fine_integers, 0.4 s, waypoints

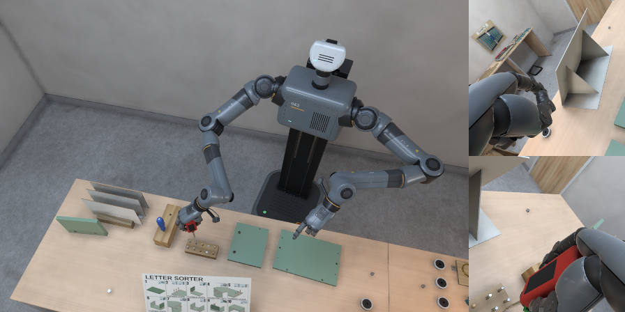R 676 -304 231, -1 -1 -100, 64 -77 0, 35, tips 17 20 123, 26 71 125, 6 73 125, -14 65 122. L 551 152 362, 13 -5 -99, -92 37 -14, 0, tips 36 -77 95, 30 -110 121, 6 -40 65, -13 -38 59. Base. Camera 1145 111 1638, -51 -23 -83, -41 91 0
67601,-30396,23139,29513,10641,-127,3538,1683,1981,12310,2567,7056,12476,560,7282,12535,-1419,6519,12192,55118,15157,36192,-17056,25329,-1745,0,3554,-7738,9486,2951,-10989,12063,560,-4046,6462,-1303,-3771,5945,0,0,0

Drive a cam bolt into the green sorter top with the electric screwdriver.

67976,-29215,23219,29379,11176,-31,2050,2232,6256,10599,2290,3791,11139,560,5077,11712,-1372,6284,12081,55058,15113,36210,-17054,25330,-1729,0,3554,-7738,9486,2951,-10989,12063,560,-4046,6462,-1303,-3771,5945,-1,0,-1
